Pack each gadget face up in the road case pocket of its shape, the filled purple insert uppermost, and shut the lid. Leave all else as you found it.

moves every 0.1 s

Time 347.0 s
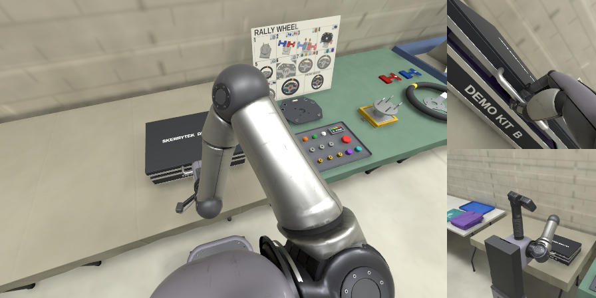C557 R476647319489591541477458588000t514537603i518544606m506538603r490541601e505550305 E486557

R500511493500500500500i498478489
R500506494
hold
hold
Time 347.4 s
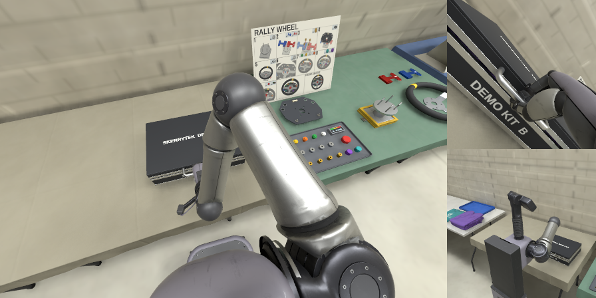C557 R476650318489590541478457588000t514537603i518544606m506538603r490541602e505554307 E486557

hold
R500502495t502519490i498482492
Rt500507497i499494498m500499499r500499500
Rt500499500i500501500m500501500r500501500
Rt500498500i500502500m501502500r500502500
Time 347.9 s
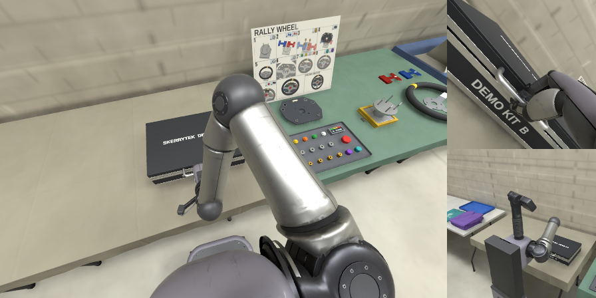C557 R476651318489591541478458588000t515536603i518546607m506539603r490542602e505555307 E486557

Rt500497500i500504500m501503500r500504500
Rt499496500i500504500m501504500r500504500
Rt498492501i500508499m499509501r500510499
Rt498492501i500506499m498511501r500509499
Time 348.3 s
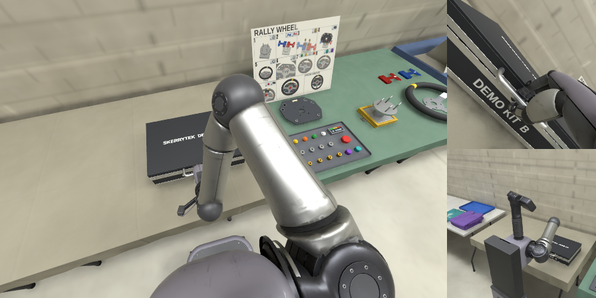C557 R476651318489591541477458588001t515533603i518549606m507544604r490547603e505555308 E486557

Rm497512501r500509499
Rt499496501i499501500m498506501r500502500
Rm498501501
Ri500499500m499499500
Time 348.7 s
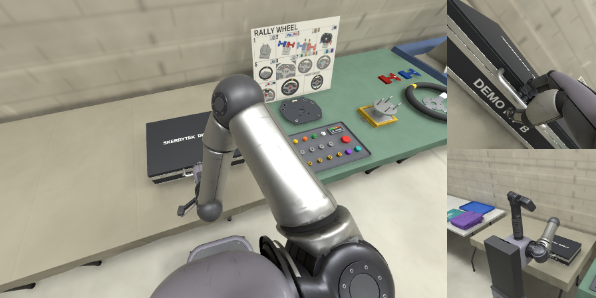C557 R476651318489591541477458588017t513525605i517554606m504554606r490555602e505555308 E486557

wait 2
R500498499
R501490496
R501479495497500499500
R501464499489500496500
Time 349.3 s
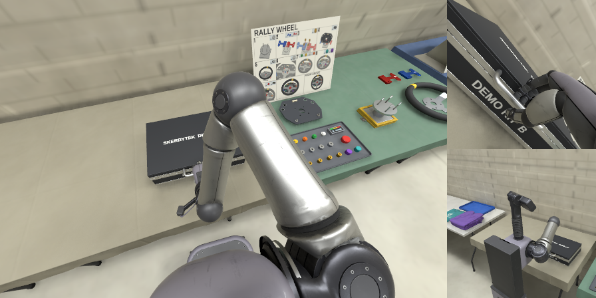C557 R476648317489591540477458588016t513525605i518554606m503554605r490555602e506553307 E486557

R499455504481500494500
R498462504483500496500
R498477501489499498500
hold
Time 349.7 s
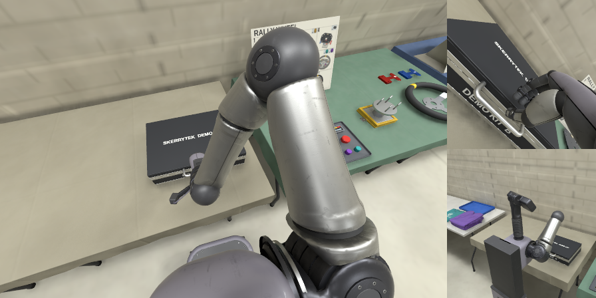C557 R476637318494597525476474594016t513525605i518553606m503554605r490555602e518536304 E486557

hold
R499499500
hold
R499496503499500500500t500492500i500508500m500508500r499507500
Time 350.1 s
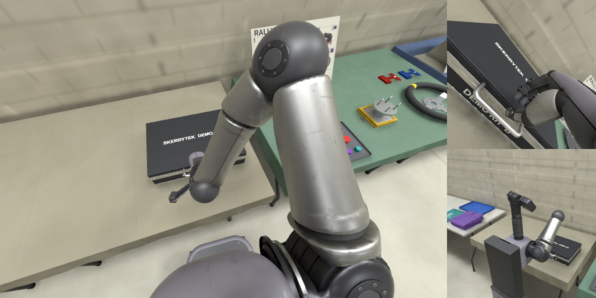C557 R476636318494597523475477594016t513525605i518553606m503554605r490555602e519535303 E486557

R498490508497500499500t500484500i500516500m500516500r500513500
R498484513495500499500t500476500i500524500m500522501r500519501
R497480516494500498500t500476499i500526499m500525500r500525500
R497478517493500498500t500480499m500521500r500519500
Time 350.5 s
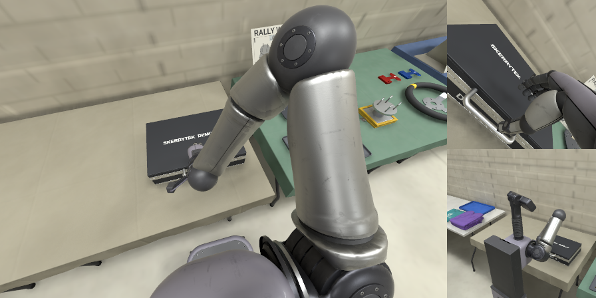C557 R475632321495598518475481595061t513503605i518577606m503576606r490574603e523531301 E486557

R496477518493500498500t500486498m500514499r500513499
R496477518493500498500i500505499r500507499
R496477518493500498500r500505500e516486487
R497477518493500499500
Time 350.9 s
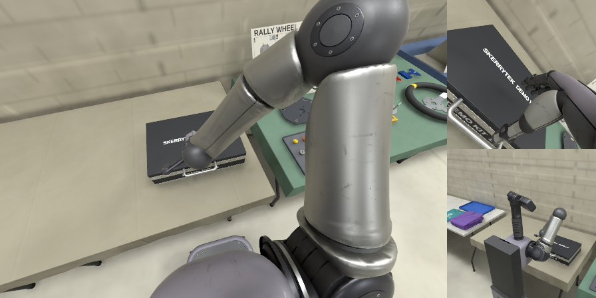C557 R474624328498600509475490596081t513490603i518589604m503590605r490589602e528525297 E486557

R496476518493500499500
R496477517494500499500
R496478516494500499500
R497483512495500499500
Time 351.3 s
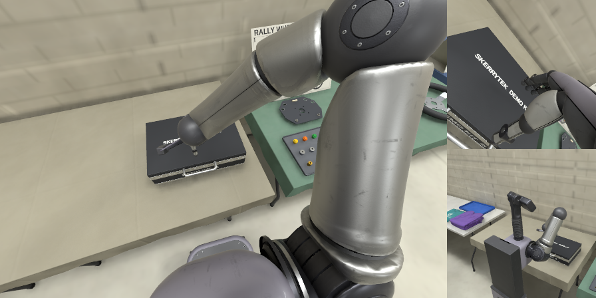C557 R473617333499600502475498597081t513490603i518589604m503590605r490590602e532522293 E486557

R498489508
hold
hold
hold
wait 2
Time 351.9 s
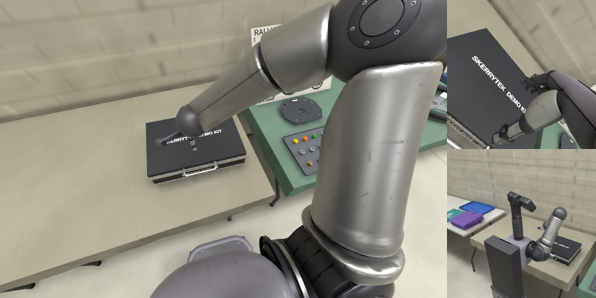C557 R473615335499600500475500597081t513490603i518589604m503590605r490590602e533521293 E486557

hold
hold
R499501500
hold
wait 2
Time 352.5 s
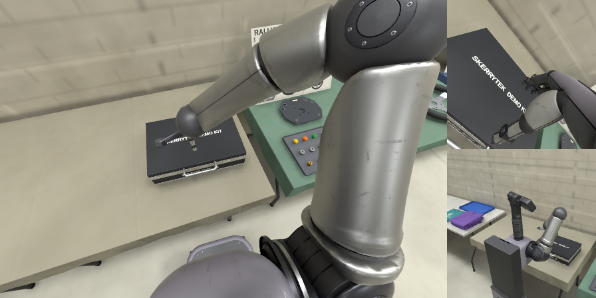C557 R473615335499600500475500597081t513490603i518589604m503590605r490590602e532521293 E486557

hold
hold
hold
hold
